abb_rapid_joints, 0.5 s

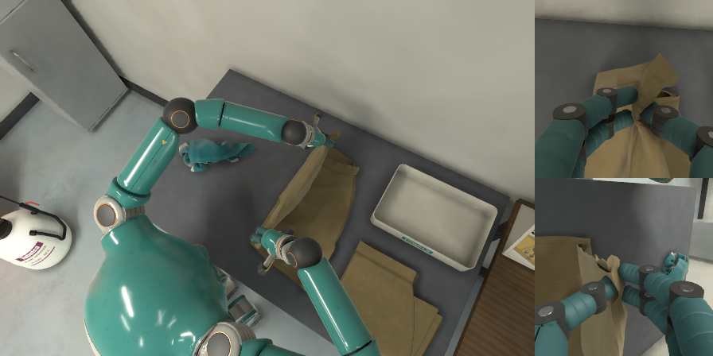R joints 125 91 -73 135 138 -60 -35, 312 -83 244, -14 59 -79, -18 77 61, 0, tips 0 -12 145, 12 3 146, -12 3 146. L joints 142 36 -120 75 -81 49 -11, 698 32 157, 55 -2 -84, 16 -98 13, 0, tips 0 21 143, 12 4 145, -12 3 143. Torso joints 394. Base. Camera 248 -315 1170, 20 34 -92, 72 -69 -10
T_ROB_R: MoveAbsJ [125.4,91.0,-73.3,135.3,137.8,-59.7,-35.4], vmax, fine, tool0;
T_ROB_R: g_MoveTo 0.0;
T_ROB_R: Set_thumb [0.0,-12.4,144.6];
T_ROB_R: Set_index [11.5,2.8,145.9];
T_ROB_R: Set_middle [-11.5,3.1,146.2];
T_ROB_L: MoveAbsJ [142.4,36.5,-119.8,75.0,-81.3,48.6,-10.6], vmax, fine, tool0;
T_ROB_L: g_MoveTo 0.0;
T_ROB_L: Set_thumb [0.0,20.6,143.0];
T_ROB_L: Set_index [11.5,4.0,144.6];
T_ROB_L: Set_middle [-11.5,3.3,143.4];
Set_torso [394.0];
Set_base [0.0,0.0,0.0];

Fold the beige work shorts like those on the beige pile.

T_ROB_R: MoveAbsJ [119.2,99.3,-73.6,134.4,138.4,-64.5,-46.2], vmax, fine, tool0;
T_ROB_R: Set_thumb [0.0,17.2,126.7];
T_ROB_R: Set_index [11.5,-19.1,132.6];
T_ROB_R: Set_middle [-11.5,-19.4,132.9];
T_ROB_L: MoveAbsJ [138.8,31.3,-117.2,67.4,-79.5,49.0,-13.1], vmax, fine, tool0;
T_ROB_L: Set_thumb [0.0,-4.4,131.2];
T_ROB_L: Set_index [11.5,23.0,132.3];
T_ROB_L: Set_middle [-11.5,19.9,133.1];
Set_base [0.0,0.1,0.0];
